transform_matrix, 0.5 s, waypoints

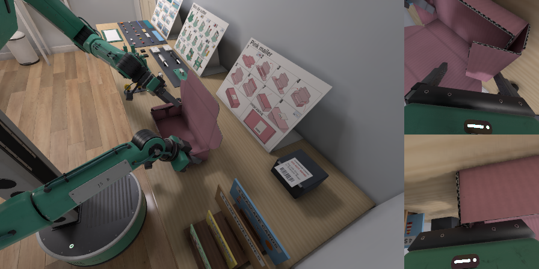R 555 -263 25, 71 7 -70, -11 99 -1, 9. L 530 -18 90, 65 -41 -64, -8 80 -59, 106. Base. Camera 421 -621 569, 26 63 -74, 94 -32 5
right matrix: -0.699 -0.111 0.706 0.555 -0.082 0.994 0.074 -0.263 -0.710 -0.006 -0.704 0.025; gripper: 0.009
left matrix: -0.757 -0.083 0.648 0.530 -0.437 0.802 -0.408 -0.018 -0.485 -0.592 -0.644 0.090; gripper: 0.106
base: 0.000 0.000 0.000

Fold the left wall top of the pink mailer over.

right matrix: -0.670 -0.105 0.735 0.558 -0.075 0.994 0.074 -0.262 -0.739 -0.006 -0.674 0.018; gripper: 0.000
left matrix: -0.702 -0.065 0.709 0.529 -0.537 0.702 -0.467 0.002 -0.468 -0.709 -0.528 0.079; gripper: 0.057
base: 0.000 0.000 0.001
